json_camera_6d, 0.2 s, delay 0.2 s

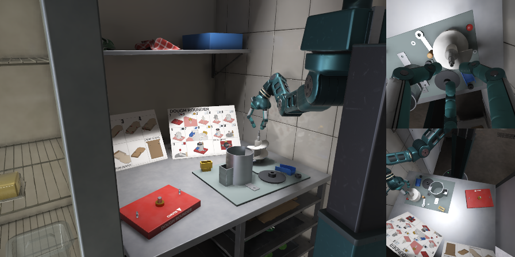R 346 -15 1356, 0 96 29, 96 7 -25, 34, tips 0 -26 152, 22 13 152, -22 13 152. Base. Camera 601, -1 -96 -29
{"arm": {"position": [0.346, -0.015, 1.356], "rotation": [0.262, -0.279, 0.924, 0.965, 0.071, -0.253], "gripper": 0.034, "thumb": [0.000, -0.026, 0.152], "index": [0.022, 0.013, 0.152], "middle": [-0.022, 0.013, 0.152]}, "base": [0.000, 0.000, 0.000]}

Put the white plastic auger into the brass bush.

{"arm": {"position": [0.347, -0.008, 1.362], "rotation": [0.267, -0.282, 0.921, 0.964, 0.070, -0.258], "gripper": 0.034, "thumb": [0.000, -0.026, 0.152], "index": [0.022, 0.013, 0.152], "middle": [-0.022, 0.012, 0.152]}, "base": [0.000, 0.000, 0.000]}
